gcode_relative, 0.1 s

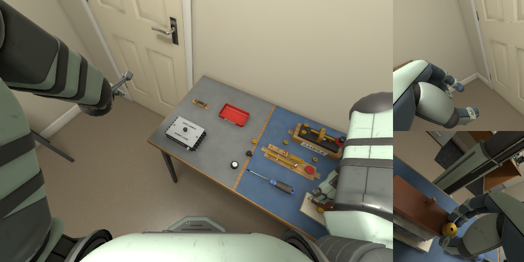R 261 -450 84, 0 0 -100, -66 75 0, 24, tips 13 21 104, 20 56 106, 6 58 105, -8 34 55. L 541 262 329, 53 -19 -83, -56 -81 -18, 18, tips 13 -18 105, 13 -61 106, 6 -37 62, -9 -34 55. Base. Head 0 58. Camera 124 -1 747, 53 0 -85, 0 -100 0

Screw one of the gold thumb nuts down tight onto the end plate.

T1 G91 G1 X0.0 Y0.0 Z0.0 A0.0 B0.0 C0.0 S15.2
T1 M100 (thumb) -0.9 0.8 0.0
T1 M100 (index) -1.0 -2.6 0.1
T1 M100 (middle) 0.0 -1.9 0.0
T2 G91 G1 X0.0 Y0.0 Z0.0 A0.0 B0.0 C0.0 S18.0
